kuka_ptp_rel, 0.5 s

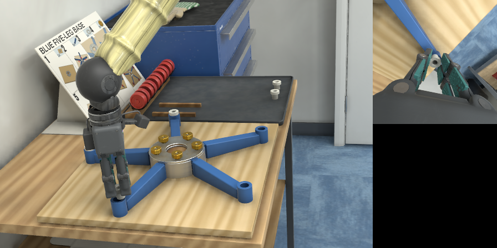R joints 117 -7 34 75 -36 -51 30, 828 133 90, 0 0 -100, -28 96 0, 24. Torso joints 623. Base. Camera 481 1058 657, 18 -89 -42, -98 -15 -10

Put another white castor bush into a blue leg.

PTP_REL {A1 0.58, A2 0.07, A3 0.03, A4 0.25, A5 0.32, A6 -0.17, A7 -0.13}
GRIP(0.0)
